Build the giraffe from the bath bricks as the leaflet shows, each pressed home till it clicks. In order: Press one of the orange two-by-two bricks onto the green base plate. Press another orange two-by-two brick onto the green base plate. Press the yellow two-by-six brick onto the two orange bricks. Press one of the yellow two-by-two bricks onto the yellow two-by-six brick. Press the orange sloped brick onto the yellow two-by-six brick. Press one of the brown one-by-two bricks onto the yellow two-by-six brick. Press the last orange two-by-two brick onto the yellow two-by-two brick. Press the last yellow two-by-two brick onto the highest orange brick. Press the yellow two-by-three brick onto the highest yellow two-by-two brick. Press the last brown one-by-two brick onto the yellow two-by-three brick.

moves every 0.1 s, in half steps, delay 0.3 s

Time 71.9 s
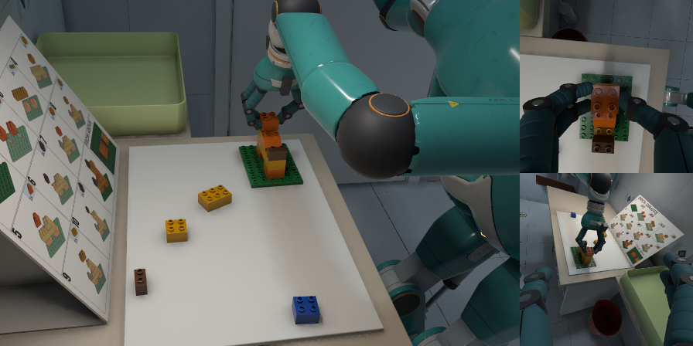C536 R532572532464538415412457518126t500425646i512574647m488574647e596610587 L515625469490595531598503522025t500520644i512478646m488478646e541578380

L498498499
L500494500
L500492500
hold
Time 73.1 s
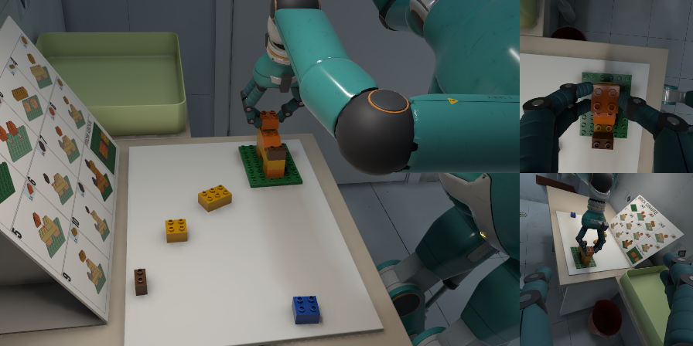C536 R531572532464538415412457518126t500425646i512574647m488574647e596610587 L515624469491595530598502522025t500520645i512478646m488478646e541577380

L500510500
L500512500
L501516498
L501520498
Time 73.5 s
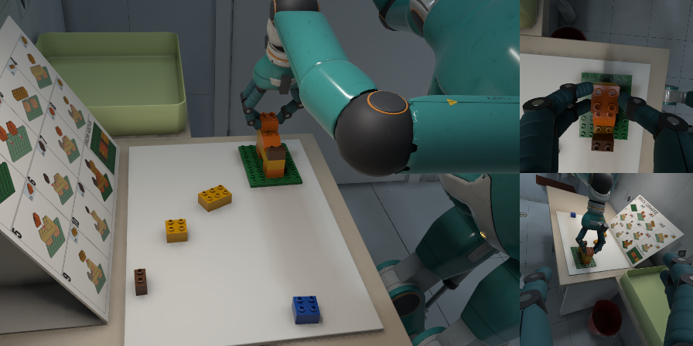C536 R531572532464538415412457518126t500425646i512574647m488574647e596610587 L515625469491595530598502522025t500520645i512478646m488478646e541578380

L501522498
L501520498
hold
hold
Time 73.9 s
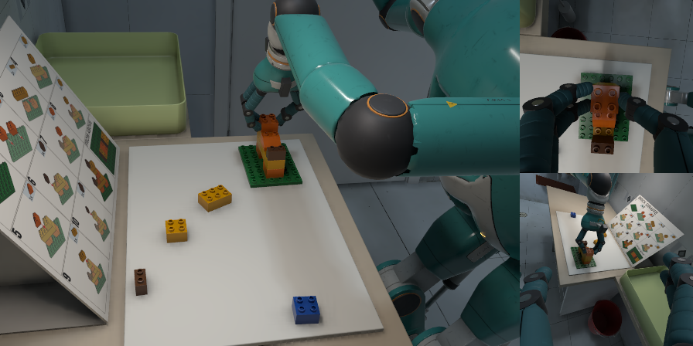C536 R531572532464538415412457518126t500425646i512574647m488574647e596610587 L515626469490595531598503522025t500520645i512478646m488478646e541578380

L500510500t500488496i500510497m500510497
L500500500t500500501i500501500m500501500
L500500500t500501500i500499500m500499500
Lt500502500i500498500m500498500
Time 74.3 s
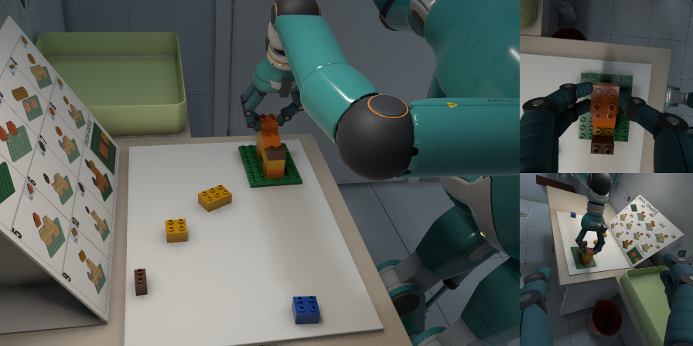C536 R531572532464538415412457518126t500425646i512574647m488574647e596610587 L515626469491595531598503522025t500520645i512477646m488477646e541578380

Lt500503499i500497500m500496500
Lt500503500i500496500
Lt500503500i500497500
L500496500t500505500i500497500m500498500
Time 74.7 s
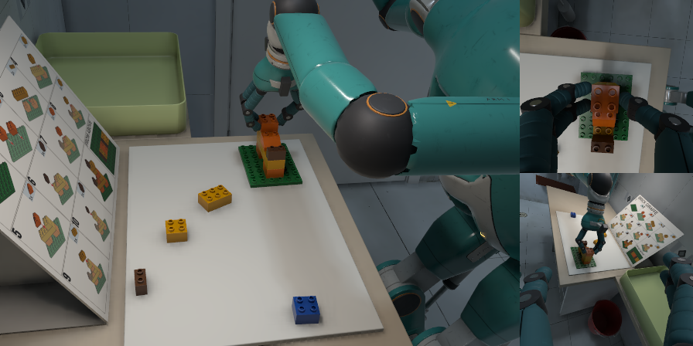C536 R531572532464538415412457518126t500425646i512574647m488574647e596610587 L515626469491595530598502522031t500523645i512475647m488475647e541578380

L500480500t500505500m500498500
L498464496500498500500
L488458480500486500500
L475462460500472500500
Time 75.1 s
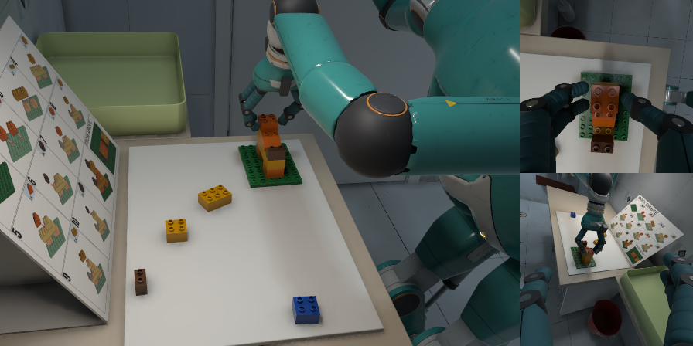C536 R531572532464538415411457518126t500425646i512574647m488574647e596610587 L515624469491595530598502522039t500528645i512471647m488472647e541577381

L466480443500460500500
L458496431498452499500
L456510427500446497500e512490456
L458514431501444498500e512494459
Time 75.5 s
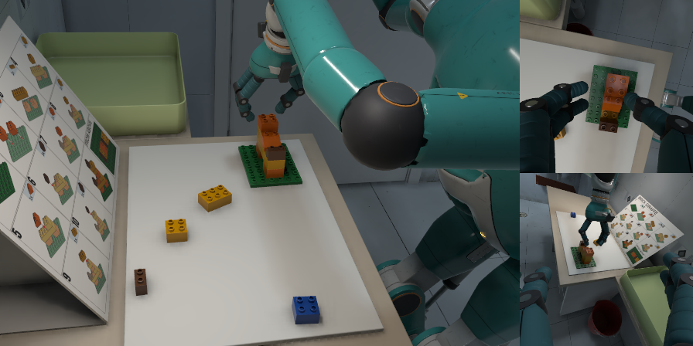C536 R531572532464538415412457518126t500425646i512574647m488574647e596610587 L510617461486595528592502539042t500530645i512471647m488471647e542573375

L461516433500442500500t500501501
L461520436500442500500
L461522436500442500500
L460522438500442500500
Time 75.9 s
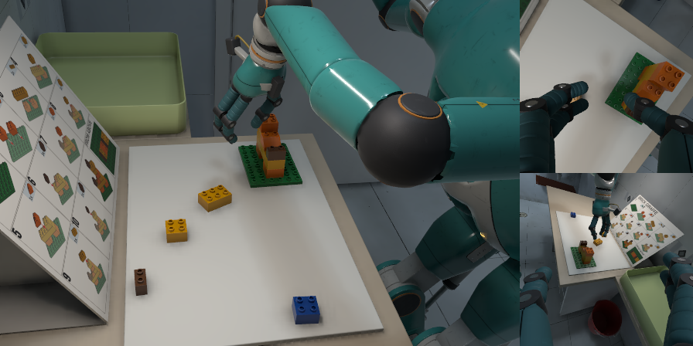C536 R531572532464538415412457518126t500425646i512574647m488574647e596610587 L501619446477595520568501573042t500530645i512471647m488471647e545572366

L460522438500442500500
L460524438500444500500
L458526434500446500500
L458530434500448500500
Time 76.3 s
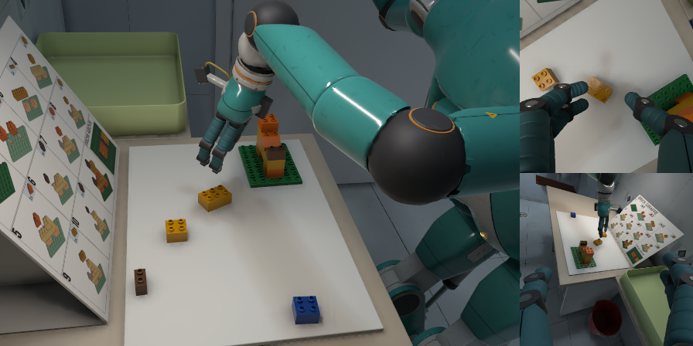C536 R531572532464538415412457518126t500425646i512574647m488574647e596610587 L493624431471595509531501595043t500531646i512471647m488471647e546573362

L462528439500456500500
L467526448500464500500
L475522460500476500500
L483518474500488500500
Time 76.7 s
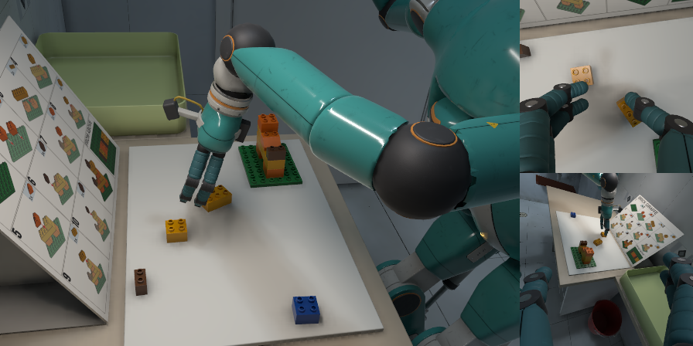C536 R531572532464538415411457518126t500425646i512574647m488574647e596610587 L484630417470595498493500600043t500531646i512471647m488471647e547576360

L491510485
L498504496500498500500
hold
hold
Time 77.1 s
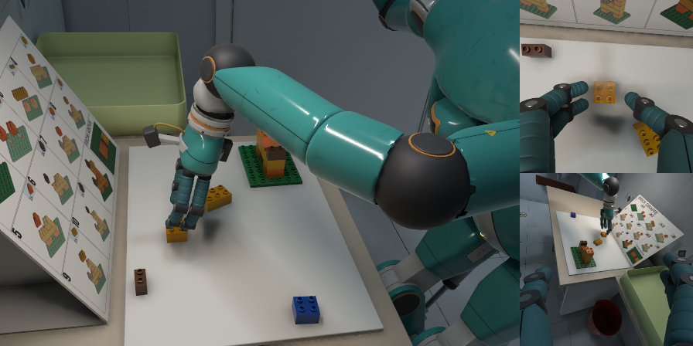C536 R531572532464538415411457518126t500425646i512574647m488574647e596610587 L480634410471595494481500598043t500531646i512471647m488471647e547578359

hold
L500516500t500497499i500502500m500502500
L500532500t500493498i500505499m500505499
L500536500t500497500i500502500m500502500
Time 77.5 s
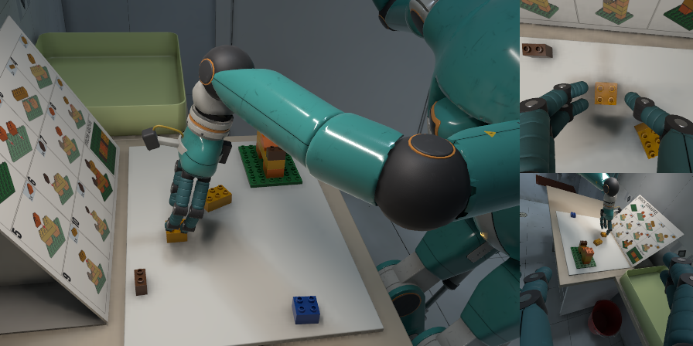C536 R531572532464538415411457518126t500425646i512574647m488574647e596610587 L480634410471595494480500598043t500531646i512471647m488471647e547578359

L500528500t500500501
L500516500t500502501
hold
hold
